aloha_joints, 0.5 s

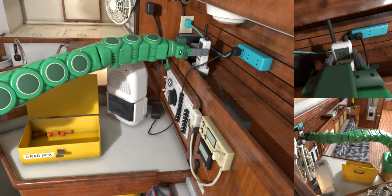R joints 107 22 -25 3 -60 11 78, 316 -991 451, 0 -100 -3, -100 0 0, 58. Camera -566 -593 735, 85 -18 -49, -17 -98 6
[1.869, 0.378, -0.433, 0.051, -1.052, 0.187, 1.369, 0.61]

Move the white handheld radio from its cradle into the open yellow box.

[1.748, 0.350, -0.353, 0.073, -0.988, 0.173, 1.299, 0.51]
